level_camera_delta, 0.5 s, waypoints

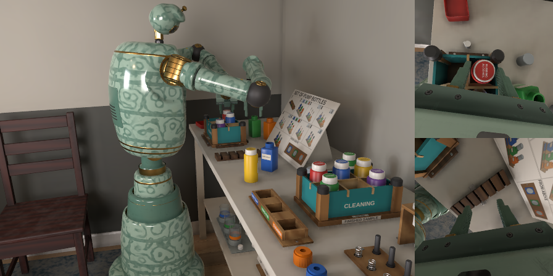R 192 334 1570, 0 100 0, 98 0 -21, 52. L 90 386 1913, 1 81 58, 100 -1 0, 52. Base. Camera 1325, -1 27 96, 100 4 0

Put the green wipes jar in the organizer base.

R500500500 L500462499500500500500 B500500500
